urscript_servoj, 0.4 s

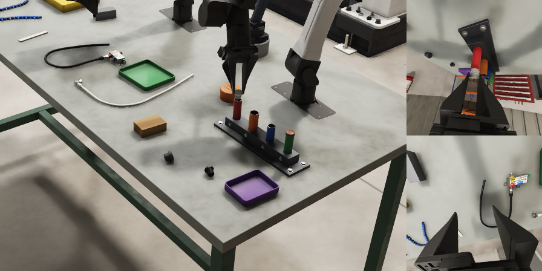R joints 0 25 74 81 88 3, 398 -293 118, -1 3 -100, 5 100 3, 75. L joints 14 -15 123 61 129 73, 303 314 109, 29 57 -77, -89 46 1, 21. Camera 1230 1430 941, -50 -67 -56, -82 57 5
servoj([0.0006, 0.4450, 1.2935, 1.4157, 1.5433, 0.0510]) # right
rq_move(0) # right
servoj([0.2488, -0.2653, 2.1511, 1.0716, 2.2475, 1.2724]) # left
rq_move(185) # left

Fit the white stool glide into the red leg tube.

servoj([0.2235, -0.2625, 2.1625, 1.0403, 2.2461, 1.2443]) # left
rq_move(219) # left
